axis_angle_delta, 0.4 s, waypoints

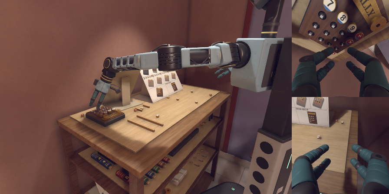R 480 -192 150, 65 46 -61, 58 -82 0, 49, tips 19 -32 131, 19 32 131, -19 32 131, -19 -32 131. L 387 761 97, 16 42 -89, -93 36 0, 28, tips 19 23 131, 19 -22 131, -19 -22 131, -19 22 131. Base. Camera -474 876 418, 86 -40 -33, -42 -91 0

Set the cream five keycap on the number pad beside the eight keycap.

right position: 0.1 0.1 0.0; rotation: -0.26 0.96 0.09 0.1; gripper: 4.8; index: 0.0 0.0 0.0; middle: 0.0 0.0 0.0; ring: 0.0 -0.1 0.0
left position: -0.5 -9.3 1.0; rotation: 0.22 0.19 -0.96 24.5; gripper: 4.1; thumb: 0.0 0.6 0.0; index: 0.0 -0.7 0.0; middle: 0.0 -0.7 0.0; ring: 0.0 0.7 0.0
base: 0.0 0.0 0.0
